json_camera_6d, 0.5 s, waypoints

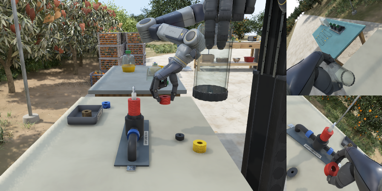R 80 8 854, 1 96 27, -100 3 -6, 34, tips 15 20 124, 24 69 125, 6 69 125, -10 41 58, -21 40 53. L 119 -94 374, 1 96 27, 25 -27 93, 50, tips 15 -13 124, 24 -78 126, 7 -78 126, -10 -43 56, -22 -41 51. Base. Camera 369, -1 -96 -27
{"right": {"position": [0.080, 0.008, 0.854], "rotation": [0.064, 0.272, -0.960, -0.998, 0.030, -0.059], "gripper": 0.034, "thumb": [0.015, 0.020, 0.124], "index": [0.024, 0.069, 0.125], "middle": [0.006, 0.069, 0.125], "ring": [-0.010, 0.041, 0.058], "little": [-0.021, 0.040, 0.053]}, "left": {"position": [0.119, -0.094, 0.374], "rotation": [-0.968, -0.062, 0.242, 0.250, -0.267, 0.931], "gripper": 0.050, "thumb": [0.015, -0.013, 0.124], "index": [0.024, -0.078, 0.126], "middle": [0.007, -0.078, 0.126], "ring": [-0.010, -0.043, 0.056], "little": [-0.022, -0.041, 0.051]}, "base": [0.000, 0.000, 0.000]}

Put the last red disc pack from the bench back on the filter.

{"right": {"position": [0.037, -0.076, 0.795], "rotation": [0.065, 0.272, -0.960, -0.998, 0.030, -0.059], "gripper": 0.020, "thumb": [0.017, 0.039, 0.120], "index": [0.023, 0.061, 0.124], "middle": [0.006, 0.060, 0.122], "ring": [-0.011, 0.042, 0.057], "little": [-0.021, 0.041, 0.052]}, "left": {"position": [0.119, -0.095, 0.374], "rotation": [-0.968, -0.062, 0.242, 0.250, -0.268, 0.931], "gripper": 0.035, "thumb": [0.021, -0.063, 0.105], "index": [0.021, -0.050, 0.118], "middle": [0.006, -0.052, 0.117], "ring": [-0.010, -0.043, 0.056], "little": [-0.021, -0.041, 0.051]}, "base": [0.000, 0.000, 0.001]}
